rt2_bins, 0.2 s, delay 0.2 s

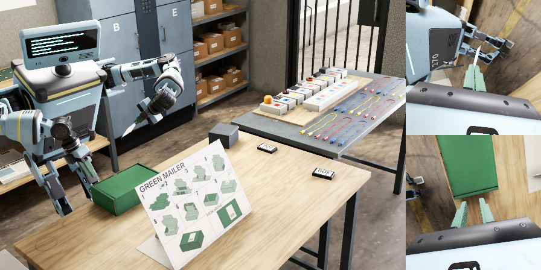R 555 -194 160, 23 26 -94, 97 1 25, 28. L 397 164 205, -76 -21 -62, 60 16 -78, 0. Base. Camera 1932 -926 1021, -64 63 -44, 71 70 -5

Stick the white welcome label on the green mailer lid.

0 128 128 128 128 128 128 190 128 128 128 128 128 128 255 123 120 128
